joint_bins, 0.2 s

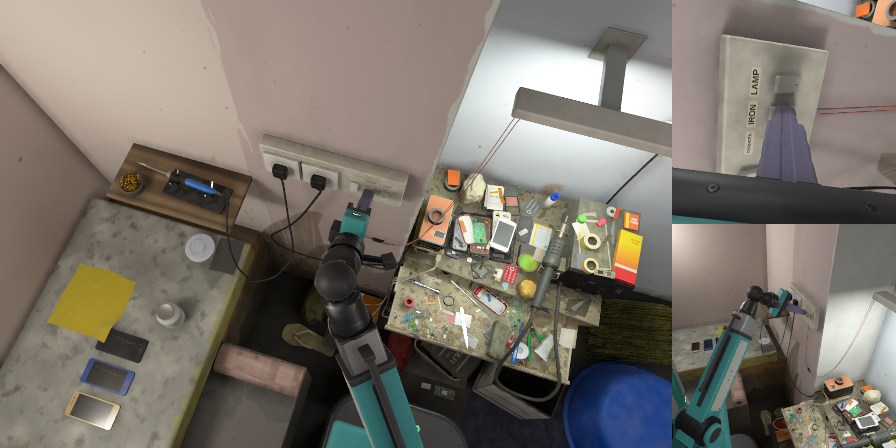R joints -42 133 58 -37 -81 -60, 602 284 1068, 88 0 -47, -47 0 -88, 0. Torso joints 282. Camera 134 214 2075, 36 11 -93, 30 -96 0

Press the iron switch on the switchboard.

130 127 131 129 130 128 0 128
